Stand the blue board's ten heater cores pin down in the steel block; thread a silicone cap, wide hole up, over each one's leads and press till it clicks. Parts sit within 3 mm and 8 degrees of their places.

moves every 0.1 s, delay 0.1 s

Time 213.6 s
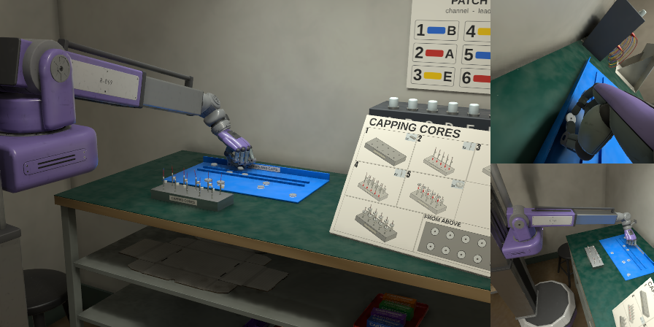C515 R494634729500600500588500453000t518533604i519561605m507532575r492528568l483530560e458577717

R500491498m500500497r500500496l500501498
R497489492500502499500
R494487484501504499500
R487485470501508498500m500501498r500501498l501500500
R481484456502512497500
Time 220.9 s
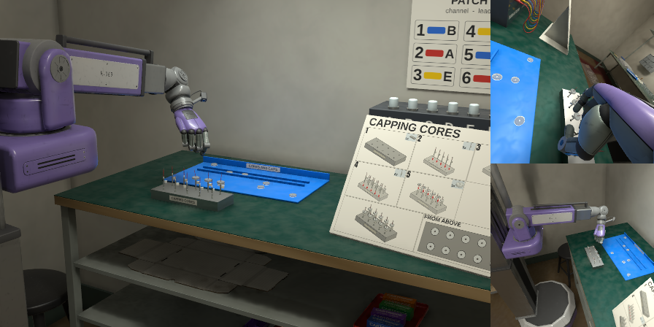C515 R466609679503600500555498417011t518527604i517569606m506536586r491531578l482532569e436556680

R506512561501480500500
R506512560501481501500
R506512561501481501500
R506512561501480501500
R506512560501480501500
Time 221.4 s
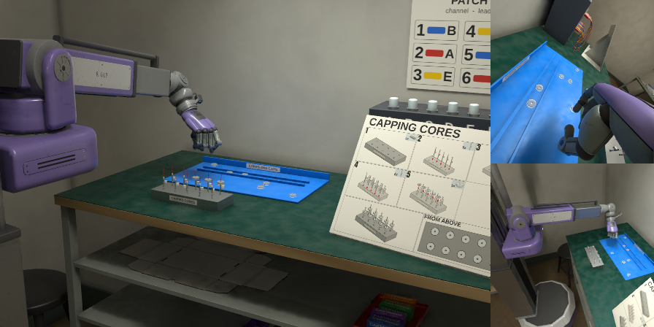C515 R470616712501600500581499441011t518527604i517569606m506536587r491531578l482532570e436562705

R506513556500482501500
R505515552501483500500
R504520540501487500500
R503525526501491500500
R502525513
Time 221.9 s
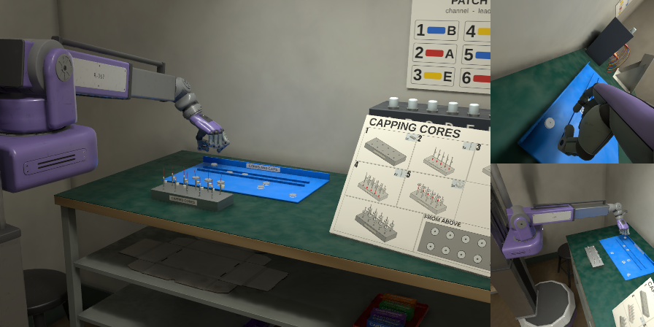C515 R472625739500600499594500466011t518527604i517569606m506536587r491531578l482532570e437571723

R501520503
R500511499
hold
hold
hold
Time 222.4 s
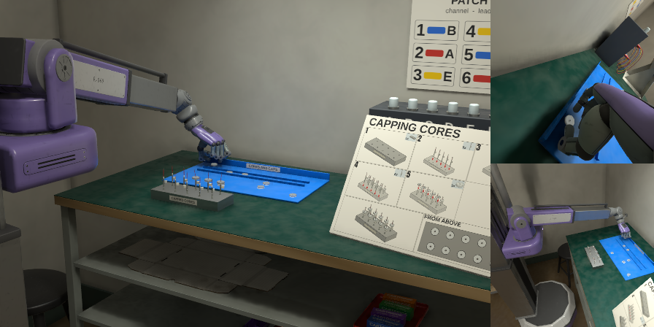C515 R473632741500600500595500468011t518527604i517569606m506536587r491531578l482532570e437576723

R500502498
R499506498500499501500
R500506498
R500504498
hold
